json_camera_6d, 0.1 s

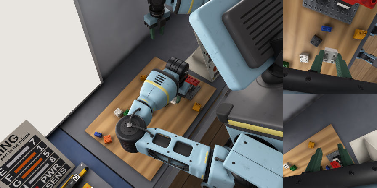R 75 -287 1154, 6 55 83, 83 -48 27, 41. L 146 20 1073, 6 56 83, 84 41 -34, 31. Base. Camera 1741, -6 -55 -83
{"right": {"position": [0.075, -0.287, 1.154], "rotation": [-0.548, -0.678, 0.489, 0.834, -0.482, 0.266], "gripper": 0.041}, "left": {"position": [0.146, 0.020, 1.073], "rotation": [0.534, -0.718, 0.447, 0.843, 0.413, -0.344], "gripper": 0.031}, "base": [0.000, 0.000, 0.000]}

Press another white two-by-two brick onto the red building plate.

{"right": {"position": [0.075, -0.287, 1.153], "rotation": [-0.548, -0.678, 0.489, 0.834, -0.482, 0.267], "gripper": 0.041}, "left": {"position": [0.179, -0.015, 1.074], "rotation": [0.563, -0.704, 0.433, 0.825, 0.442, -0.352], "gripper": 0.001}, "base": [0.000, 0.000, 0.000]}
